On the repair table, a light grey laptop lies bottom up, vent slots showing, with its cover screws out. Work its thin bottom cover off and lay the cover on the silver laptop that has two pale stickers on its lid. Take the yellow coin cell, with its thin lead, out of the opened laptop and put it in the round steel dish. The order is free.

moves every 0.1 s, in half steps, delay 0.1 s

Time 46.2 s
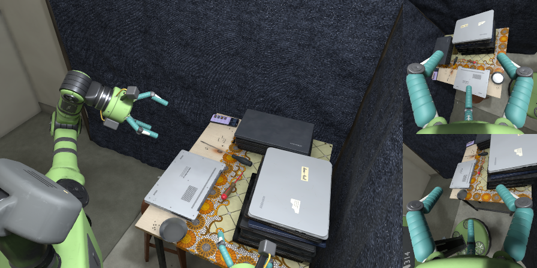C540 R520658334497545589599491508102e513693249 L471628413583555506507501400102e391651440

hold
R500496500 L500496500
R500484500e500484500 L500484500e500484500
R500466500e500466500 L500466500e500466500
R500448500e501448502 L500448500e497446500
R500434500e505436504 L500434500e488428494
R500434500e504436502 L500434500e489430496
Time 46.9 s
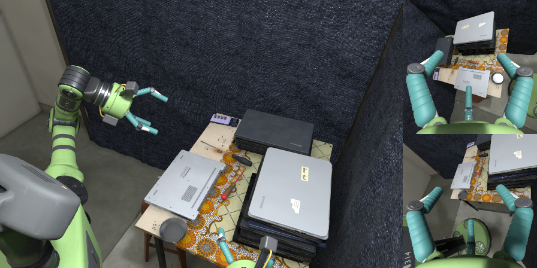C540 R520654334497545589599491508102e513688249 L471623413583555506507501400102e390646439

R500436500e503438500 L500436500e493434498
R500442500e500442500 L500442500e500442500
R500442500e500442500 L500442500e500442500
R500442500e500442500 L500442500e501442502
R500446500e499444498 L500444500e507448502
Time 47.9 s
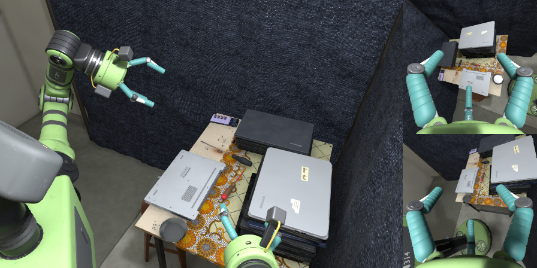C540 R520633334497545589599491508102e513668249 L471603413583555506507501400102e391626440

hold
L504516499501500504497
L508540501502500509495
L517574502502500516500
L524600502501500522497e543554513
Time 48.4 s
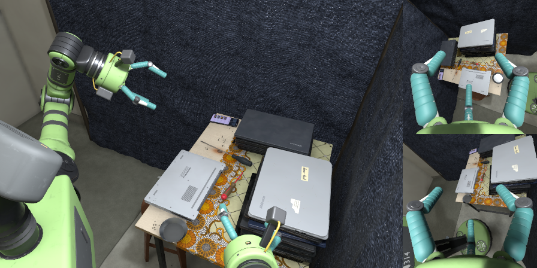C540 R520633334497545589599491508102e513668249 L472606413582557507507502400097e391626440

L530620502502500526500
L531630501503500530500
L531636501503500530500
L530638502504500532495
L530638502503500530500
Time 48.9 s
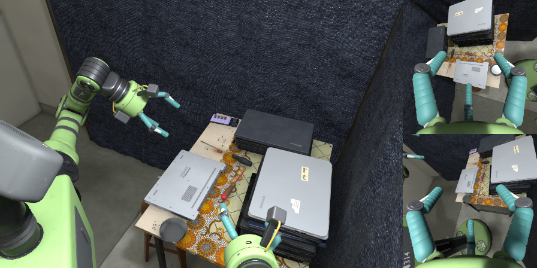C540 R520633334497545589599491508102e513668249 L477628414572569508507504400094e399638442

L530638502503500533500
L530638502503500533497
L530636502503500533494e516510501
L530636502504500535500e538534501
L530636502504502535497e561558494
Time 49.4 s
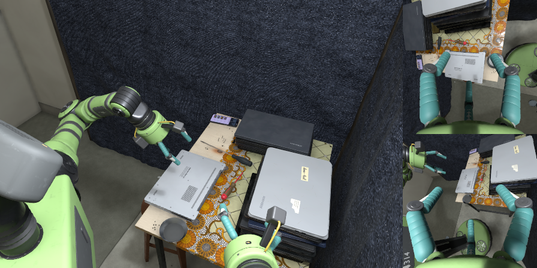C540 R520633334497545589599491508102e513668249 L484658415552585509505507400083e401643441

L528638504504502538500
L526638505505502539496
L524636504506500544500e572556482
L521634504507500545496e574548478
L519630505507500548500e575534480
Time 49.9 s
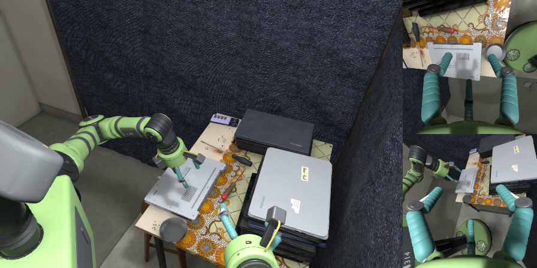C540 R520633334497545589599491508102e513668249 L489683416531595510502510401075e414656439

L516624505507500548496e575526480
L513618507507500548500e575516480
L512612509505500546497e574512478
L510608510505502546500e575514473
L509606508505502542500e575512470
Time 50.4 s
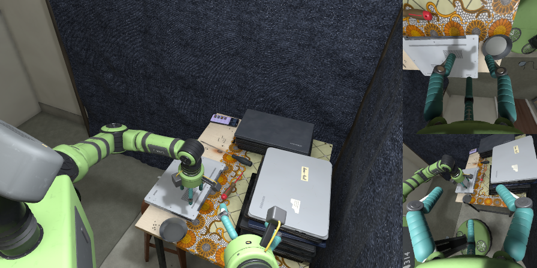C540 R520633334497545589599491508102e513668249 L492710417495599514498514401064e429661435

L508598507504502535500e566516467
L506590505504500525500
L502574503504500515500
L500560500
L500538500
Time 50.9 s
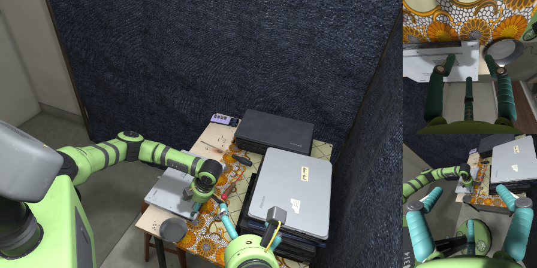C540 R520633334497545589599491508102e513668249 L493728419474595516494515401064e442665429

L500520500500500500500
hold
hold
hold
L498512501
L498526501499498498500
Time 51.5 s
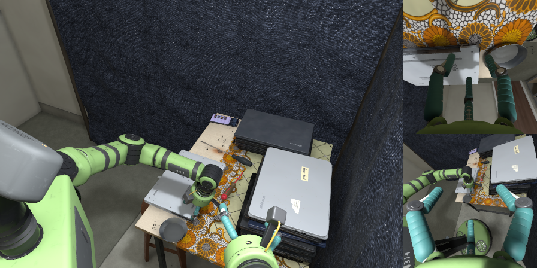C540 R520633334497545589599491508102e513668249 L493733418474595517494516401064e442667427

L497536502
L497538502
L498532501
L498526501
hold
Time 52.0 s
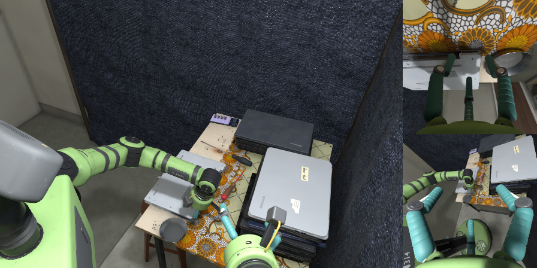C540 R520633334497545589599491508102e513668249 L493739419474595516495515401064e442669426

hold
hold
L500502500
L500502500500500500472
hold
hold
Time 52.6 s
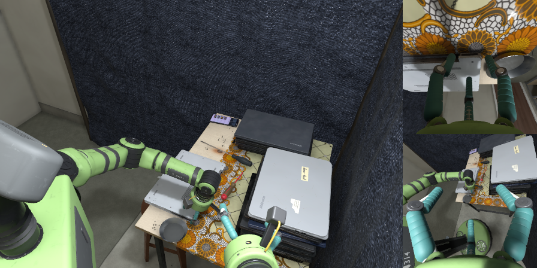C540 R520633334497545589599491508102e513668249 L493741419474595516495515401064e442669426

hold
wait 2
L500498500
L500494500
L500490500
L500486500
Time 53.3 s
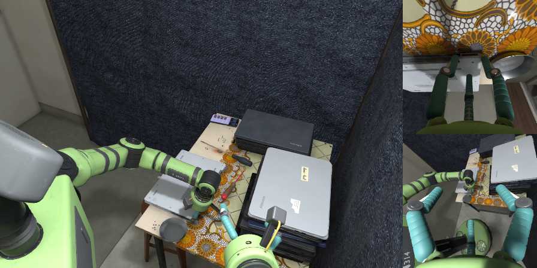C540 R520633334497545589599491508102e513668249 L493741419474595516495515401050e442669426

L500488500
hold
L500496500
hold
L500498500
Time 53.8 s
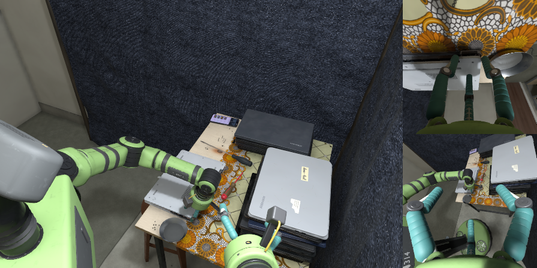C540 R520633334497545589599491508102e513668249 L493739419474595516495515401050e442669426

hold
L498498501
L488498507
L474500515
L459500522
L452502527
L457506523
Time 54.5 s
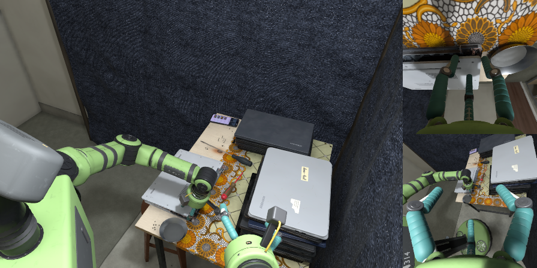C540 R520633334497545589599491508102e513668249 L490739421474595516495515401050e439668428

L468510517500500500510
L482510509500500500508
L491506505
hold
hold
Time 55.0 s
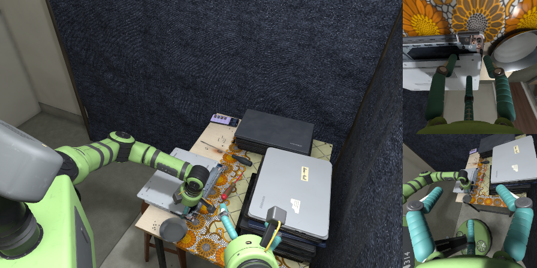C540 R520633334497545589599491508102e513668249 L484740424474595516495515401058e433667431

hold
L500482500
L498462504
L494442515500496493500
L485436529497494482500
L474444548497490470500
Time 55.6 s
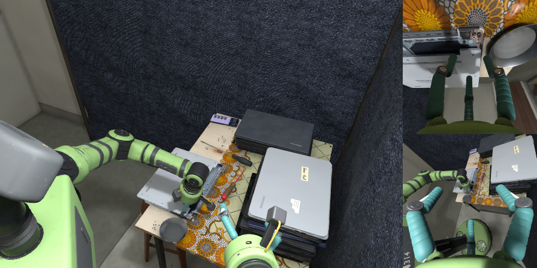C540 R520633334497545589599491508102e513668249 L483736425475595516495515401058e432665432

L465458562495488461500
L461470571494484456500
L461478573493484455497
L461480573493484452500
L462480572493486452500
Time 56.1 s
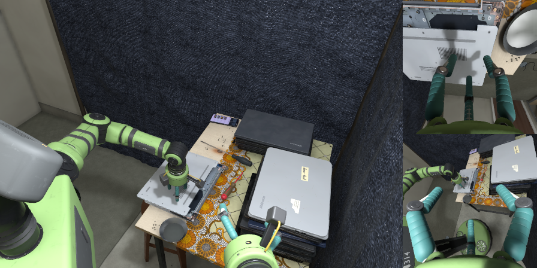C540 R520633334497545589599491508102e513668249 L477727436498599512507512401058e411653440

L461480571493486452500
L461480568495486454500
L460482563495484454500
L460484559495484451500
L459488552495484451500
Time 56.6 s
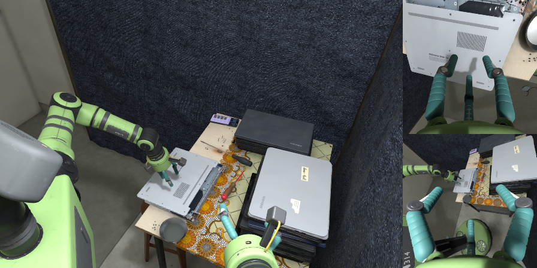C540 R520633334497545589599491508102e513668249 L469723450529595510520504402055e392634440

L456490544495484451500
L454492535493484452500
L454494528493486452500
L453496521493486452500
L453500514495486451497
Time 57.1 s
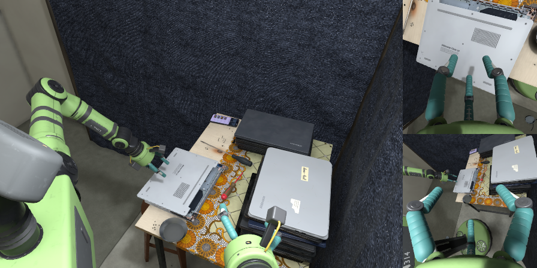C540 R520633334497545589599491508102e513668249 L460721458557581511530492405055e385621437

L450502508495484451500
L450504501496484452500
L448508492496484452500
L447510483495484454500
L444514477493484452500
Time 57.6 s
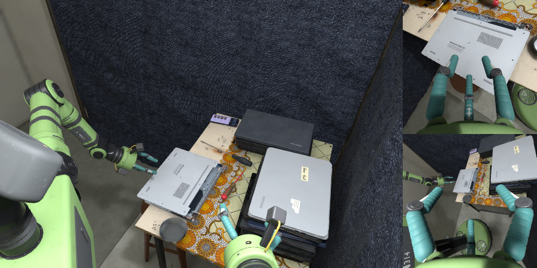C540 R520633334497545589599491508102e513668249 L450722460579559516535478409052e384623437

L444514473493484452500
L441516470495484451500
L443518468496484452500
L442520467496484452500
L444526467496484452500
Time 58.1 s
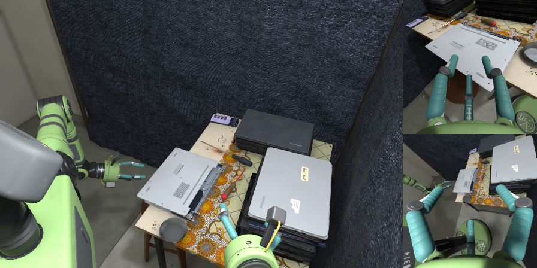C540 R520633334497545589599491508102e513668249 L438725454592531524535463414052e387638438

L448536469495484454500
L456550473495486458497
L475562481497490467497
L495570491
L510568500500496490500
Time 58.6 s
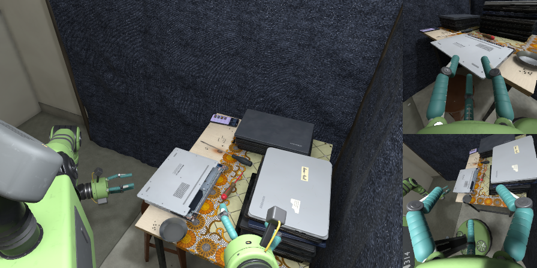C540 R520633334497545589599491508102e513668249 L428733448595504532530451418049e390663432

L514560505
L511540504
hold
hold
L500502500
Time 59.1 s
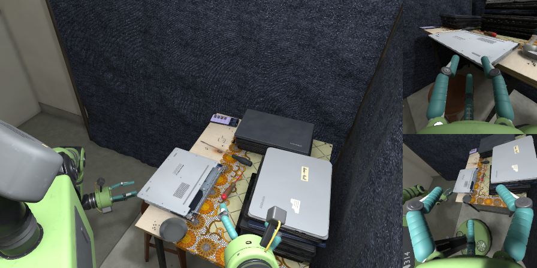C540 R520633334497545589599491508102e513668249 L430744449594499533529450418049e392676425

hold
hold
L512498506
L527494512
L542492518
L549494521
